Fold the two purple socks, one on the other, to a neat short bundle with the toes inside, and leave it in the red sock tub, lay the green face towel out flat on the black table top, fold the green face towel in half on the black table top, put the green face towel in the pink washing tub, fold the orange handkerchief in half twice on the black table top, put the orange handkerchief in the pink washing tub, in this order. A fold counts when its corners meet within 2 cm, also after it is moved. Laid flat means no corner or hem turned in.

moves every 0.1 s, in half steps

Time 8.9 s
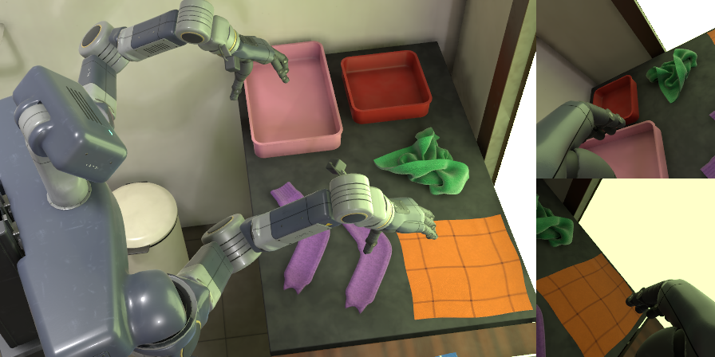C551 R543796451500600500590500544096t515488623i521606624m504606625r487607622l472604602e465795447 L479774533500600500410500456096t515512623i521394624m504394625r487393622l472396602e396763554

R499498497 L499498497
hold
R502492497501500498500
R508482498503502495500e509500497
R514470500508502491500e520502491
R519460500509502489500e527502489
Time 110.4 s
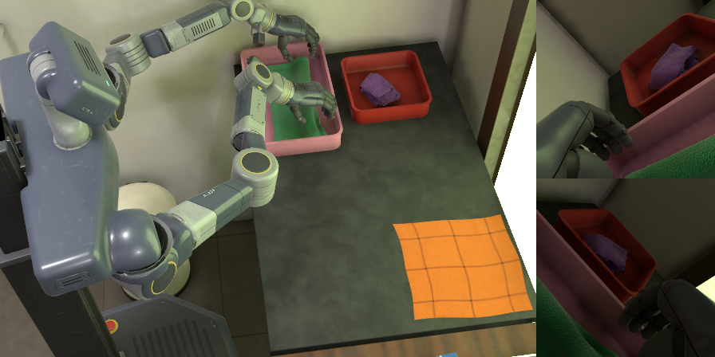C551 R510836573520598503591480537045t515517624i521576625m504577625r487577621l473579609e476787482 L503836628521598502404521483045t515483624i521424626m504423625r487423622l473421609e396802594

R525416481501500498500 L528414480
R534440454e546472458 L538438452500504500500
R544472426501500498500e564490431 L548470423501506498500
R550492413501500498500e565502421 L552492410502506496500
R547502412503500499500e558510417 L551500407502506496500e527500496
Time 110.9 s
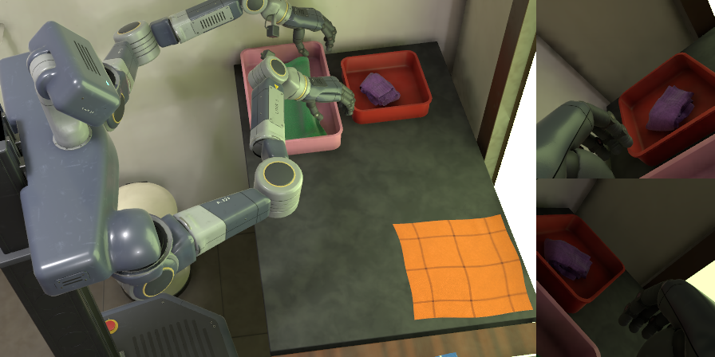C551 R520824559522598504590478537044t515517624i521576625m504577625r487577621l473579609e489782468 L514823614522597502403522486045t515483624i521424626m504423625r487423622l472421609e403796595

R544504412e549512417 L549504408499506497500e534496495
R544502412502500496500e541510415 L549502408499506497500
R546504413502500496500e533510416 L549502408500506496500
R547506412e527508415 L549502408502506496500
R546504413503500499500 L549504406501506498500
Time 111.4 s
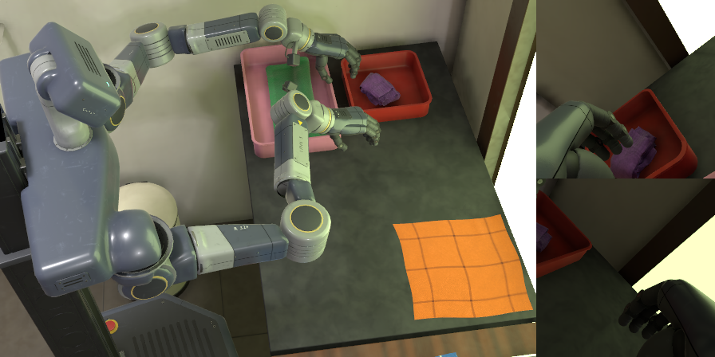C551 R533825536524597505590476536044t515517624i521576625m504577625r487577621l473579609e500784444 L528825589525597501403525492045t515483624i521424626m504423625r487423622l472421609e413796593

R546502413504500497500 L551502407499506497500
R546502413e508510417 L549504408500504496500
R546504413501502498500e504502417 L549502408500504496500
R546504413 L549502408502506496500
R546504413501500498500 L550502409502506496500
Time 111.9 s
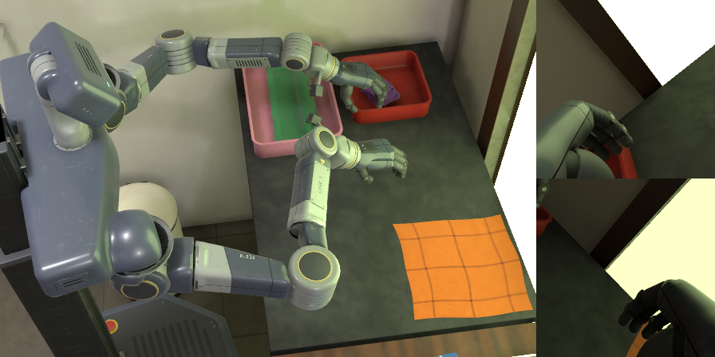C551 R546826513526596507590473535044t515517624i521576625m504577625r487577621l473579609e502787420 L542826564527596500404527497045t515483624i521424626m504423625r487423622l472421609e428796586

R548502414504500497500e489510420 L550504409499506497500e563494460
R547504412e485506423 L549504408499506497500e562490457
R546504413502500496500e482506428 L548502410502506496500e560492452
R545504415e480506434 L548502410502506496500e559496445
R545504415503500499500e477504439 L549502411500506496500e559494440
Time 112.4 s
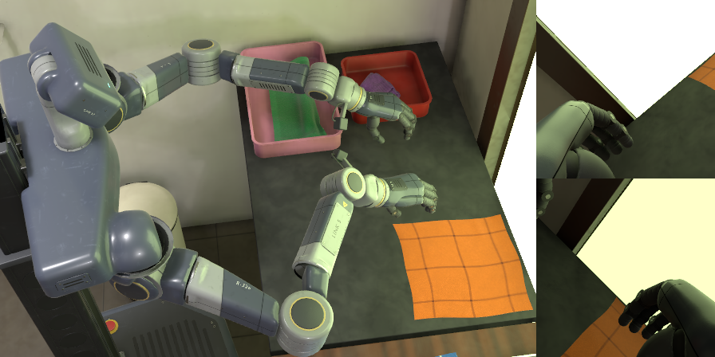C551 R559827489528595509589470535044t515517624i521576625m504577625r487577621l473579609e497789400 L556827539529596499404529502045t515483624i521424626m504423625r487423622l472421609e444794574

R546504413503500499500e475504443 L549502411500506496500e555492436
R546502413502500496500e474502449 L549502411502506496500e554492429
R546502413502502496500e474500453 L548502410500506496500e552492423
R545504415e476500459 L548504410500504496500e547490416
R544504417502500496500e478498464 L547504412500504496500
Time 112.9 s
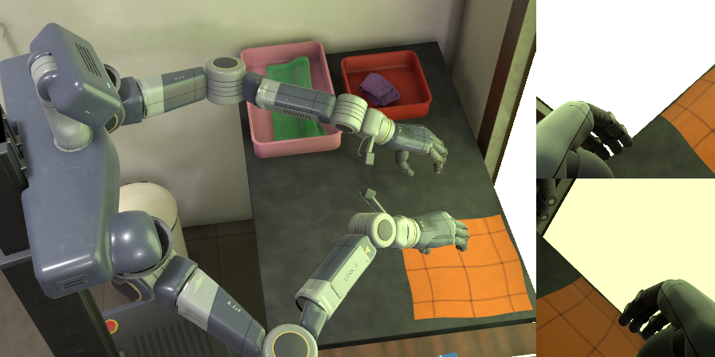C551 R572829466530595511589468534044t515517624i521576625m504577625r487577621l473579609e490789385 L570828515532595497406532507045t515483624i521424626m504423625r487423622l472421609e459792555

R544506417e480498470 L547506412500506496500
R543514419502500496500e481500475 L546514418499506497500
R532536440 L534536437499504497500
R519556462 L521556459
R508558484 L507560486501500498500
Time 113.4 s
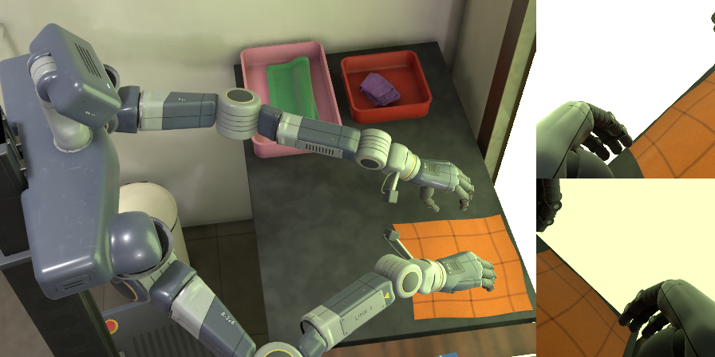C551 R583837448532594512588466534044t515517624i521576625m504577625r487577621l473579609e485791379 L581836495533594495407534511045t515483624i521424626m504423625r487423622l472421609e466791527

R502546496 L498548499
R496526504 L494526504
L493506501
hold
hold
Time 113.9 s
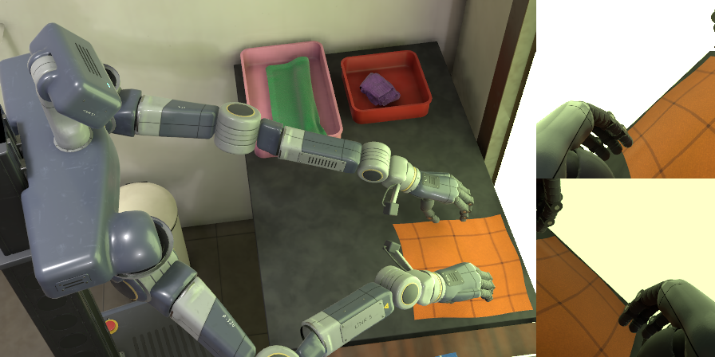C551 R583844447532594512588466534044t515517624i521576625m504577625r487577621l473579609e485796380 L582843495534594496407534511045t515483624i521424626m504423625r487423622l472421609e465793521

hold
hold
hold
R497496505
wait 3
R485506499 L481506502
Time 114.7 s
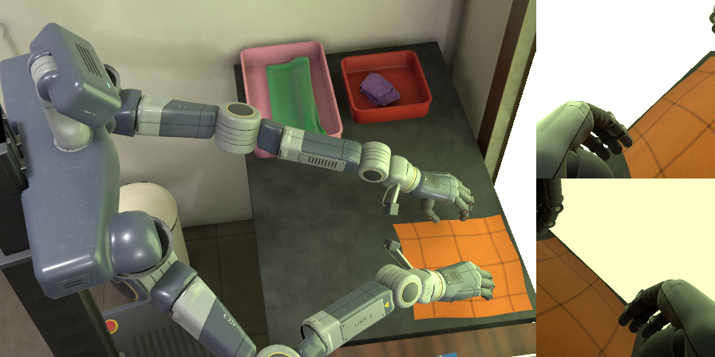C551 R583843448532594512588466534044t515517624i521576625m504577625r487577621l473579609e485796381 L582843495534594496407534511045t515483624i521424626m504423625r487423622l472421609e465793521

R473516500 L467514499
R469520500e483520489 L460522500
R467520499e483518489 L461520498
R467522499e482522491 L459522497
R469520500e481524493 L462520496
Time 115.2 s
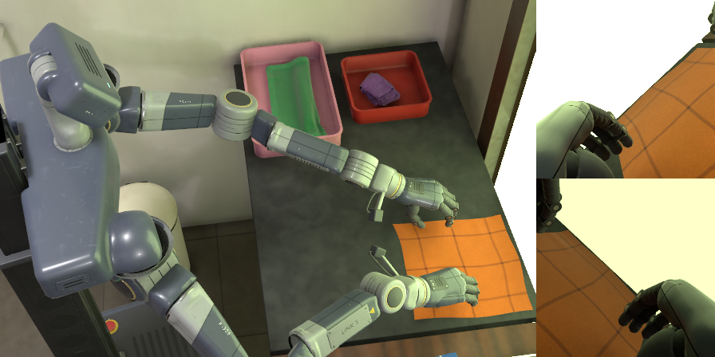C551 R576849447532594512588466534044t515517624i521576625m504577625r487577621l473579609e480801377 L573849494534594496407534511045t515483624i521424626m504423625r487423622l472421609e462799537

R473516500e485520495 L470516498
R479510501e488514496 L476512499
R478506504e490512497 L476506504
R474506507500498500500e489510495 L472504506
R463504511499496502500t501496501 L462504512
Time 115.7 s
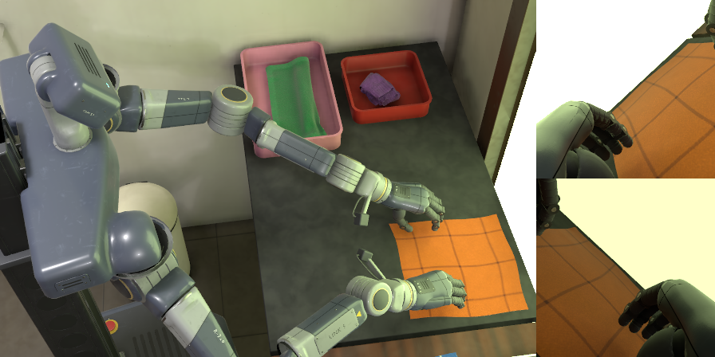C551 R570851448532594512587465534040t514521624i521576625m504577625r487577621l473579609e476805375 L566851494534594496407534511042t515481624i521424626m504423625r487423622l472421609e459802544

R452504516t501495501 L450504515501498503500e479510546
R438504520499496502500t501494501 L436502519t499504501
R426504523498492504500t501493501 L427502521501498503500
R416506525498492504500t501492501 L416504525500498504500t499505501
R412506527498492504500t502492501 L410504527500498504500e451526558
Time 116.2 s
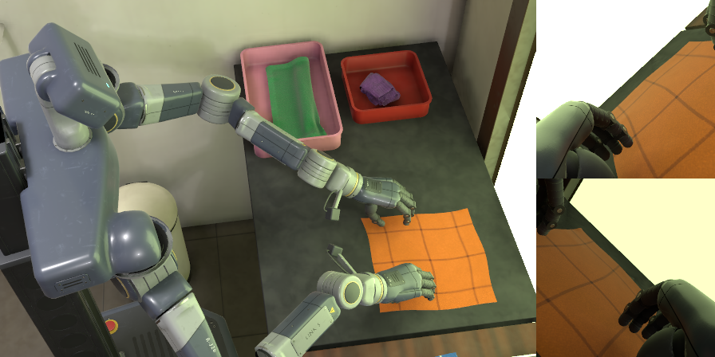C551 R555851452530594513586467538041t514520624i521576625m504577625r487577621l473579609e468810372 L552851498533594497406533510042t515481624i521424626m504423625r487423622l472421609e451808558

R409506530498492504500t502492501e470518489 L408504527500496504500e450522555
R410506528498492504500t502491501 L408506527500496504500t500505500e446522549
R410506528498492504500 L408506527500498504500e444524545
R407508529498490504500 L408506527502498505500t500506500e441522542
R407508529497490505500t502492500 L408506527502498505500e439522536
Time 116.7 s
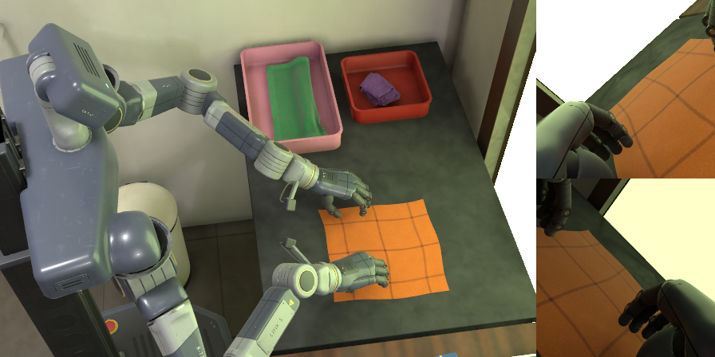C551 R529851460527595514583470546043t515518625i521576625m504577625r487577621l473579609e460815369 L525851506530595498405530507043t515482624i521424626m504423625r487423622l472421609e435814572

R410508528499492506500 L409506526500498504500e435520535
R410508528498492504500 L409506526500496504500e435516532
R408508527498492504500 L408506527502496505500e431514530
R408508527498492504500 L408506527e427510528
R410508528498492504500t501493501 L410506527502498505500e426506527
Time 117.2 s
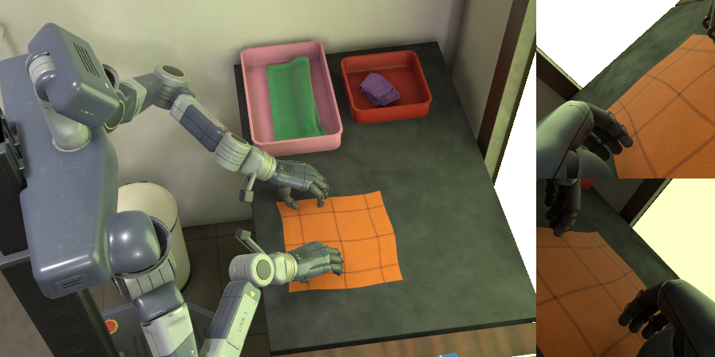C551 R505851468523596515581473552045t515517624i521576625m504577625r487577621l473579609e453821370 L500851513528596498404528504044t515483624i521424626m504423625r487423622l472421609e417818581

R418508526498492504500 L418506526t499505501e430502523
R428508522498492504500t501494501 L427506521500498504500e436498519
R440508517498494504500 L440506517e447494516
R451508513499496502500 L453506514501498503500
R464508509499496502500t501495500 L465508512
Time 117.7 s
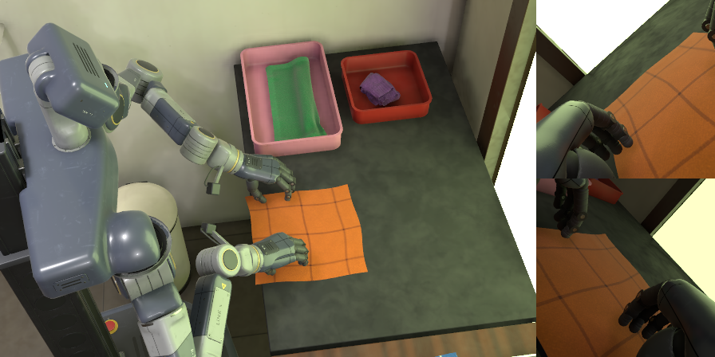C551 R487851473520597515578475557045t515516625i521576625m504577625r487577621l473579609e450826373 L483851518526597499403526502045t515483625i521424626m504423625r487423622l472421609e401818586

R477506506 L476506508t499504500
R487496504 L487494504503500504500
R495480502t501496500 L494480504
R498460499t500501500 L499460502t500500499
R498448499t499504500 L498448499t500497500
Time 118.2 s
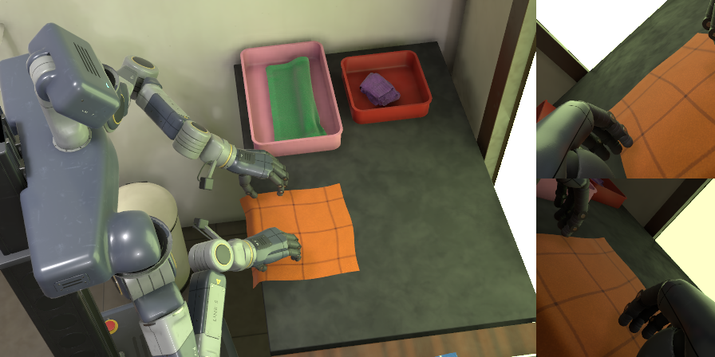C551 R484847474519597515578476558049t516512625i521576625m504577625r487577621l473579609e451827376 L479847520524597500403524502048t515486625i521424626m504423625r487423622l472421609e400816587

R498446499t499505500 L498446499e525480508
R498452499 L498452499e525478508
R497470501 L498470499
hold
hold
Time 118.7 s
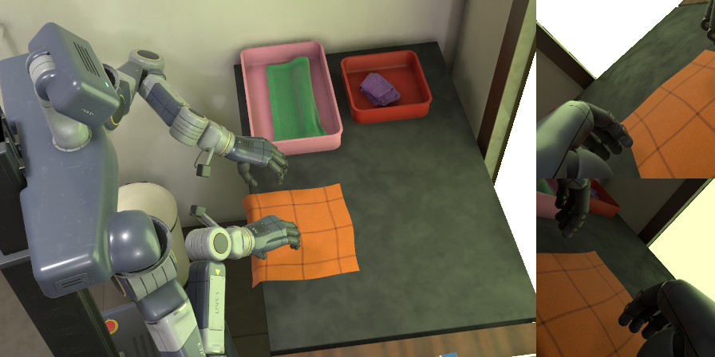C551 R484837474519597515578476558045t515517625i521576625m504577625r487577621l473579609e455830381 L479837520524597500403524502045t515483625i521424626m504423625r487423622l472421609e405812588

hold
hold
R499500497
R500502496 L499502502
hold
L500500500
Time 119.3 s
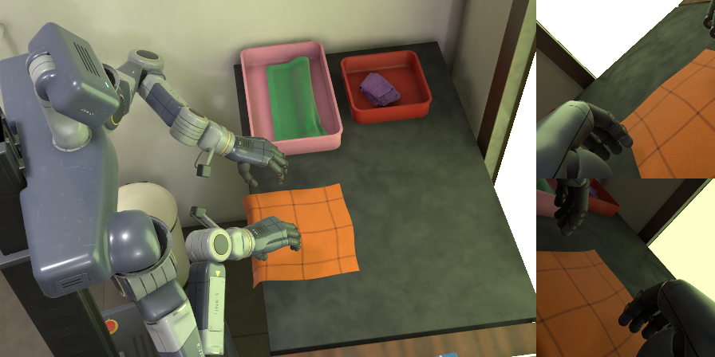C551 R484838474519597515578476558045t515517625i521576625m504577625r487577621l473579609e455829380 L479838520524597500403524502045t515483625i521424626m504423625r487423622l472421609e404812588

hold
hold
B499500499
B492503494
B480508485
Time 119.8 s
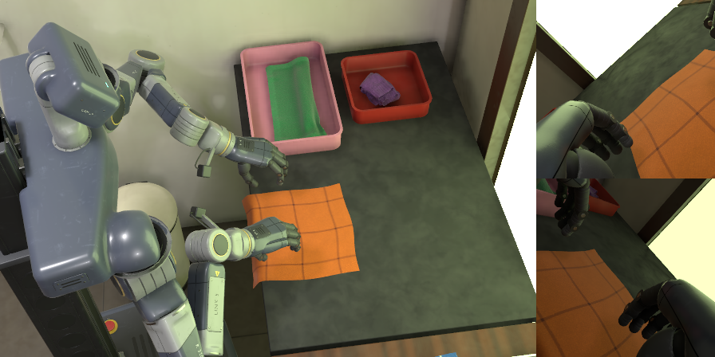C551 R484838473519597515578476558045t515517625i521576625m504577625r487577621l473579609e453829380 L479838519524597500403524503045t515483625i521424626m504423625r487423622l472421609e404812588

B467514474
L489494499499500497500 B456518466
B449521461
L497500501 B446523459
B449522460
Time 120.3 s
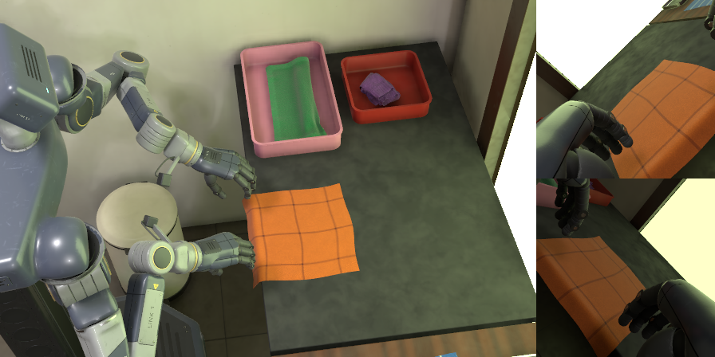C551 R457838463521597512585475547045t515517625i521576625m504577625r487577621l473579609e416829374 L459837509524597496404525515045t515483625i521424626m504423625r487423622l472421609e393812588

R501502503 B456519465
B466514473
B478509483
hold
hold
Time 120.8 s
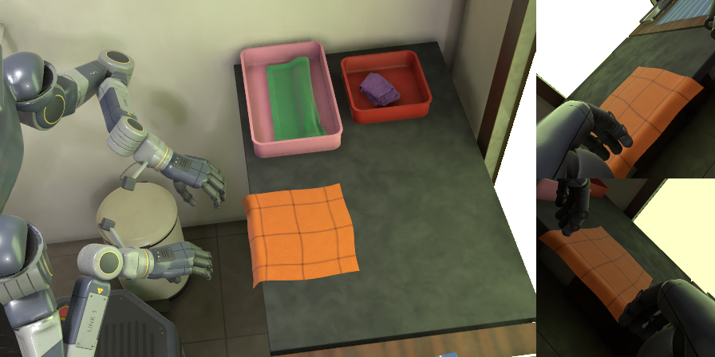C551 R439838459523597510588475540045t515517625i521576625m504577625r487577621l473579609e390829374 L444837505524597494406525523045t515483625i521424626m504423625r487423622l472421609e386812588

L504502499
hold
hold
hold
hold
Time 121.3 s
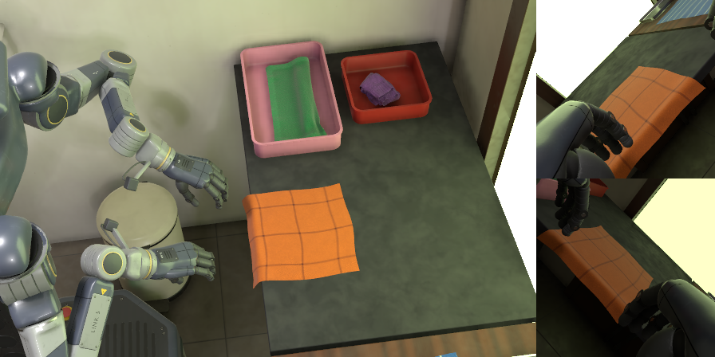C551 R440838459522597510588476540045t515517625i521576625m504577625r487577621l473579609e391829374 L445838505524597494406525523045t515483625i521424626m504423625r487423622l472421609e386812588

hold
hold
hold
R498500500 L498500500
R498508500e500510500 L498508500e500510500
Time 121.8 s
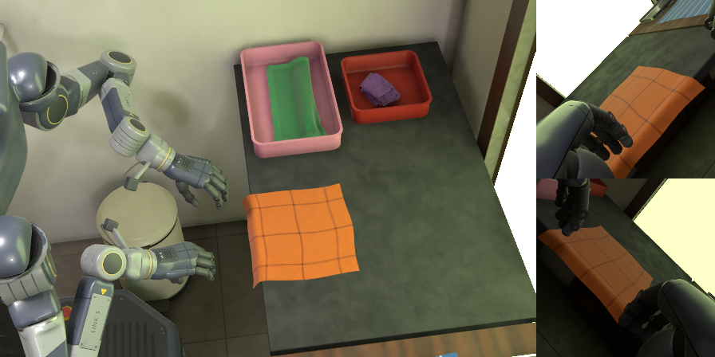C551 R440838459522597510588476540045t515517625i521576625m504577625r487577621l473579609e391829374 L445838505524597494406525523045t515483625i521424626m504423625r487423622l472421609e386812588

R498524500e500526500 L498524500e500526500
R498540500e498538500 L498540500e498538500
R498550500e495538495 L498550500e496544501
R498552500e495538495 L498550500e494546500
R498544500e498542500 L498542500e498544500
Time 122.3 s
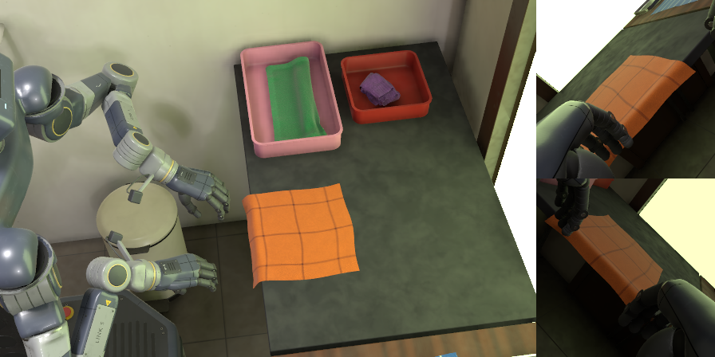C551 R440850459522597510588476540045t515517625i521576625m504577625r487577621l473579609e390838373 L445850505524597494406524523045t515483625i521424626m504423625r487423622l472421609e385822588

R498538500e501544502 L498538500e502540500
R498538500e501542502 L498538500e502540500
R498540500e500540500 L498540500e500542500
R498536500e503542503 L498536500e502540500
R498524500e508542508 L500522500e508530500
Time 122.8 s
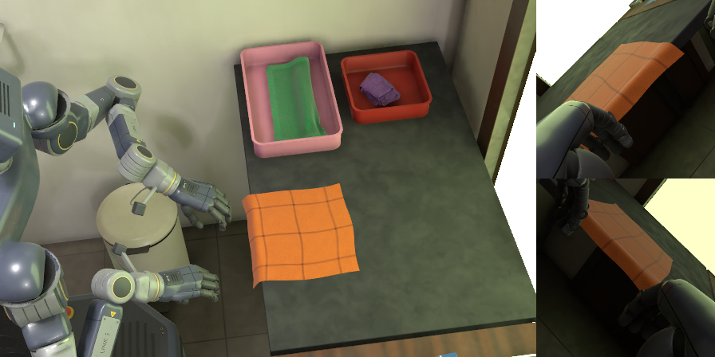C551 R440861459522597510588476540045t515517625i521576625m504577625r487577621l473579609e390850373 L445860505524597494406524523045t515483625i521424626m504423625r487423622l472421609e385834588

hold
L498500500
hold
hold
hold
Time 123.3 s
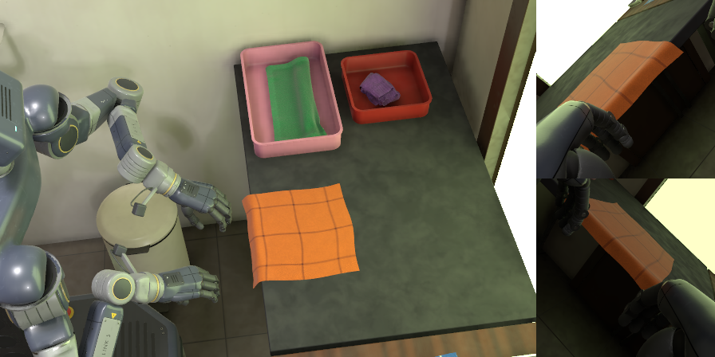C551 R440861459522597510588476540045t515517625i521576625m504577625r487577621l473579609e390853374 L445861505524597494406525523045t515483625i521424626m504423625r487423622l472421609e386835588

R505496503501502494500 L500498506500496494500
R513492505505506489500 L500494515497492487500
R520490509509510482500 L501490521497490481500
R526488511510512478500 L502488525496486476500
R532486512511512474500 L505488530495484472500
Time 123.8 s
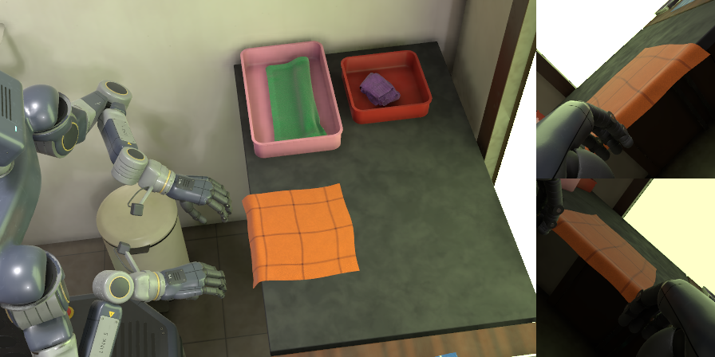C551 R446858461537592514587461531045t515517625i521576625m504577625r487577621l473579609e389854375 L447858510539592494409540513045t515483625i521424626m504423625r487423622l472421609e378839589

R534486513512514470500 L507486531495482470500
R536488513512514468500 L509488531496482468500
R538490512510512468500 L511490530496484466500e439514495
R539496510510512468500 L515496529497486464500e446512495
R537502509511510466500 L519504523499490465500
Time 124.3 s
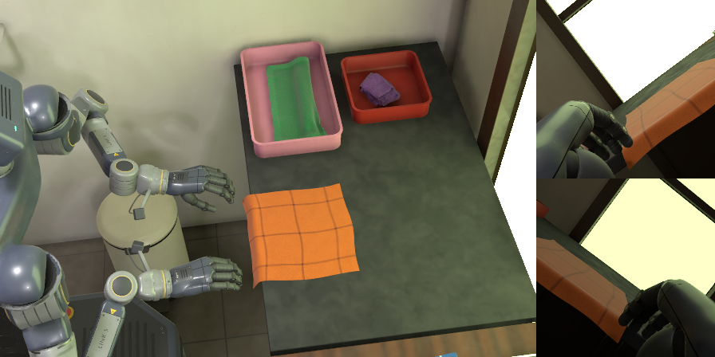C551 R457856465564575517574434516045t515517625i521576625m504577625r487577621l473579609e386858378 L451856518566575499425566498045t515483625i521424626m504423625r487423622l472421609e361844588

R535510507508504467500 L525512515500494467500
R534516504503500470500 L531516508503498470500
R534518503502500476500 L534516504504500476500
R534512503502500482500 L534512504502500482500
R536506503503500488500 L536506505501500488500
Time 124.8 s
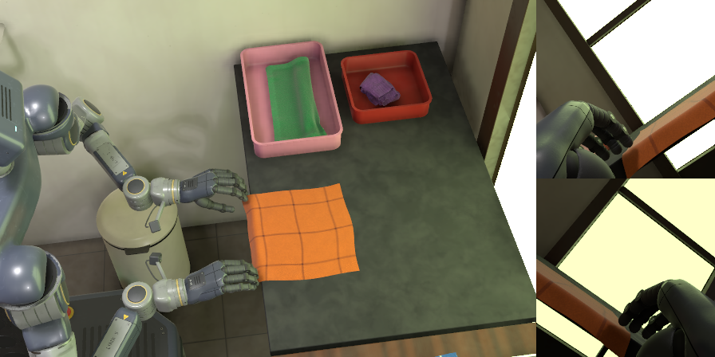C551 R467859466578559518558420513045t515517625i521576625m504577625r487577621l473579609e385858379 L460859520581559501441581498045t515483625i521424626m504423625r487423622l472421609e357848584

R536504503502500492500 L538504505500500492500
R532504502502500492500 L534502504501500494500
R526502502500500494500 L526502504501500494500
R514500501 L514500501
R504498501500500498500
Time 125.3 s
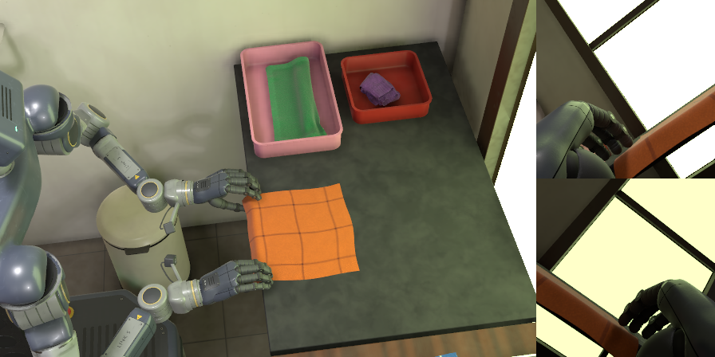C551 R475860467581555519553416513045t515517625i521576625m504577625r487577621l473579609e386860382 L468860521584555501445584499045t515483625i521424626m504423625r487423622l472421609e360851582

hold
hold
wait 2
R496498499t500505500i500495500m500496501r501495500l500495500 L498496500t500494500i500505500m500505500r500505500l500505500
R497496497 L496494499
R497494497t500505500i500495500m500496500l500495500 L496494499t500494500i500505500m500505500r500505500l500505500
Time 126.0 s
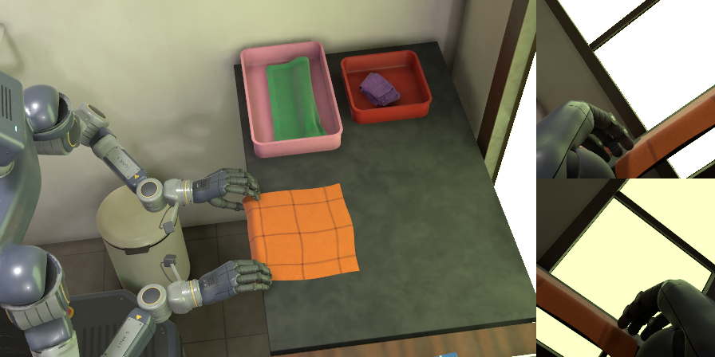C551 R475859467582554519553416512037t515521625i521572625m505573626r488573621l473575609e386860382 L468859521584555501445584499036t515479625i521428626m504427625r487427622l472425609e360851582

R496492499t500505500i500495500m499494500r500496500l500495500 L496494499t500494500i500506500m500505500r500505500l500505500
R496492499t500505500i500495500r500496500l500495500 L496494499t500495500i500506500m500505500r500505500l500505500
R497494497t500505500i500495500m500495500r500496500l500495500 L496492499t500494500i500506500m500505500r500505500l500505500
R497494497t500505500i500495500m500494500r500496500l500495500 L496492499t500494500i500506500m500505500r500505500l500505500
R496494499t500505500i500495500m500494500r500496500l500495500 L496494499t500494500i500506500m500505500r500505500l500505500
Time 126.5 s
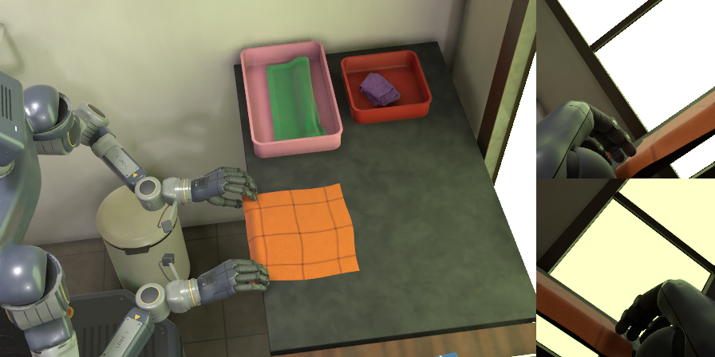C551 R474857466582554519553416512023t515527625i521565625m504565626r488567621l472568609e386860381 L467857521584555501445584499020t515471625i521437626m504435625r487435622l472432609e360851582

R496494499t500505500i500495500m500495500r500496500l500495500 L496494499t500494500i500506500m500505500r500505500l500505500
R496494499t500505500i500495500m500494500r500496500l500495500 L497494497t500494500i500506500m500505500r500506500l500505500
R497494497t500505500i500495500m500494500r500496500l500495500 L497494497t500494500i500506500m500505500r500506500l500505500
R497494497t500505500i500494500m500494500r500496500l500495500 L497494497t500494500i500507500m500505500r500506500l500505500
R496494499t500505500i500494500m500494500r500496500l500495500 L496494499t500494499i500507499m500505500r500506500l500506500
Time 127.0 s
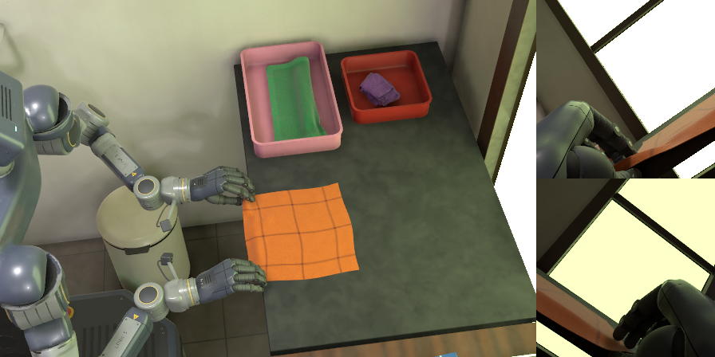C551 R474856466582554519553416512007t515535625i521557626m504557626r488561621l472560609e386860381 L467856521584555501445584499004t515462625i521444627m504442625r487443622l472440609e360851582

R496494499t500506500i500494500m500494500r500496500l500495500 L496494499t500493500i500508499m500505500r500506500l500506500
R496494499t500506500i500494500m500494500r500496500l500495500 L494494499t500493499i500508498m500505500r500506500l501506500
R497494497t500506499i500494499m500494499r500496500l500495500 Lt500493500i500505499m500505500r500506500l501506500
Rt500507499i500494498m500493499r500496500l500495500 L498498500t500494499i499503499m500505500r500505500l500506500
R498498500t500508499r500496500l501495500 Lt500496498m500506500
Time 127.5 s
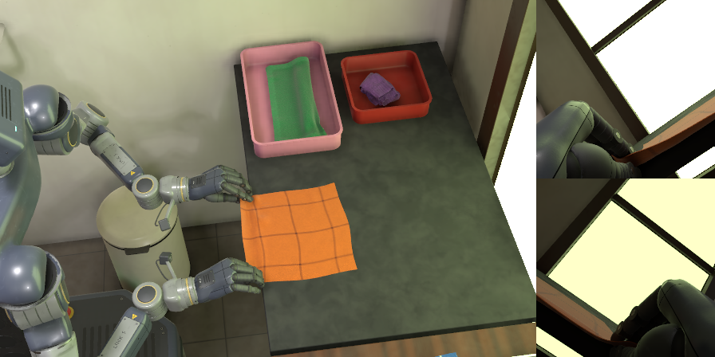C551 R473855466582554519553416512000t515538625i521552626m503550627r488555621l472552609e386859381 L466855521584555501445584499000t515460626i521446627m504449626r487452622l472450610e360851582

Rt500510497i500494498m501497498r500491500l501496500 Lt501486496i499508497m500502499
Rt502523491i499487495m501493496 Lt503474491i499515495m500505497
Rt504533484i498480492m502489494 Lt504462484i498520491m501507495
Rt505535482i497480491m501488494 Lt505459481i497523490m501508495
Rt505533483
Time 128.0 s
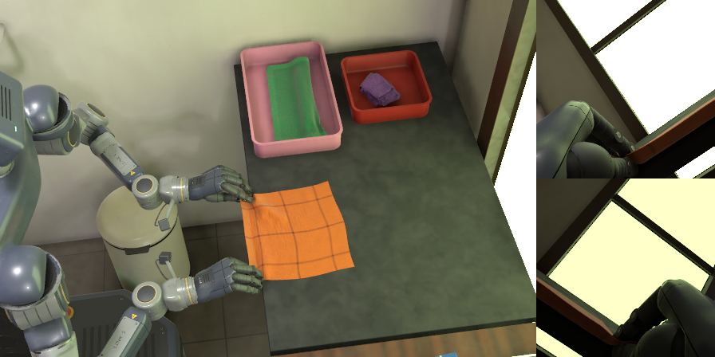C551 R473855466582554519553416512000t513542625i521550626m503550626r488547621l473549609e386859381 L466855520584555501445584499000t514453625i523447627m504450625r487453622l472451609e360851582

Lt505465482
Ri498481491
Ri498481491
R503496497500502502500 L503496505500498502500
R509488496498502508500 L507488506500498506500
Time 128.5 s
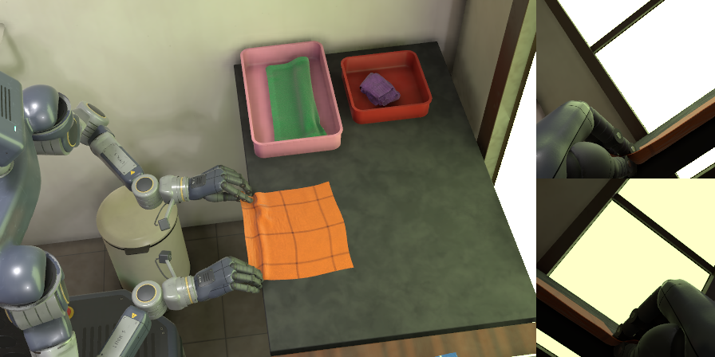C551 R473854466581556519554417512000t513543624i521550625m502550626r488546621l473549609e386860381 L466855521583556501444583499000t514453624i524447627m504449626r487453622l472451609e360851582

R516476496498502516500 L513476505499498514500
R521460497498502524500 L520458509497498522500
R530454497497502530500 L526450511497498530500
R535454499494500533500e588486528 L531450510497500534500
R539454500493500535500e615462517 L535454509497500536500
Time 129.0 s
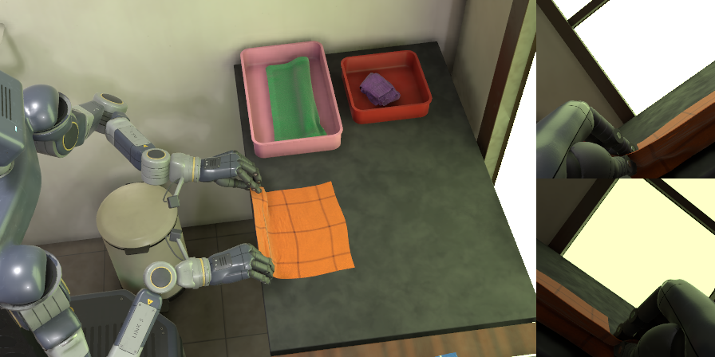C551 R479846467566573517572432514000t513544624i521550626m502550626r488546621l473549609e398861388 L472846521569573499427569497000t514452624i524447627m504449626r487453622l472451609e374845585

R543456501493500535500 L539456510497498536500
R545462501495500536500 L541462510497498536500
R549466502496502534500 L543466511497500536500
R551474503495502536500 L547472512495500536500
R555484504495500536500 L550484513495498536500
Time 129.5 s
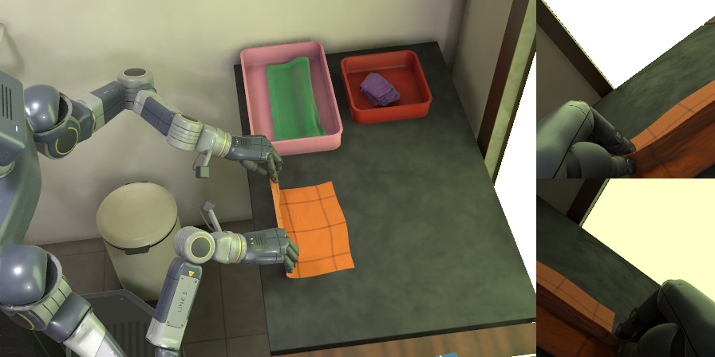C551 R492838469535593513591463517000t514545624i521551626m502549626r488546621l473549609e426844393 L484838523537593495407537495000t514452624i524447627m504449626r487453622l472451609e397826588

R559498503495500536500 L553500511497498536500e555446487
R563516504495502536500 L557516512497500534500e553456476
R563526504496502534500 L559526513496500532500e546474472
R557530502495500528500 L552530513495498528500e543484468
R551530503497500522500 L544530513498498524500e536488470
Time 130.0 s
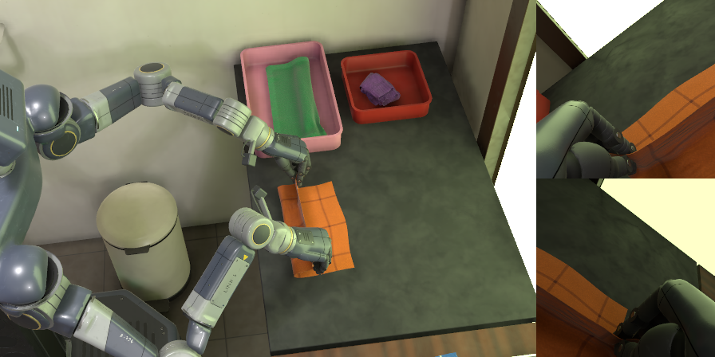C551 R507844471505599510598493518000t514545624i521551626m502549626r488546621l473549609e438832402 L497844525508599492400507494000t514451624i524447627m504449626r487453622l472451609e410816581

R543530501498500518500 L538530512499500520500e532492471
R537528499499502514500 L532528510499500514500e525496475
R532522498497502512500 L527522509499498510500
R521516497498500508500 L518516509500498508500
R511506497
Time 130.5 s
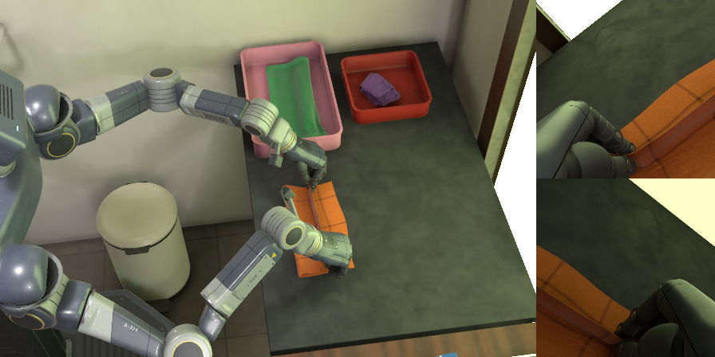C551 R514851472493599509598505518000t514545624i521552626m502549626r488546621l473549609e442828408 L504851526496599490400495494000t514451624i524447627m504449626r487453622l472451609e417815575

R503500495
hold
hold
R498488493 L497488505
R494476492 L493476504
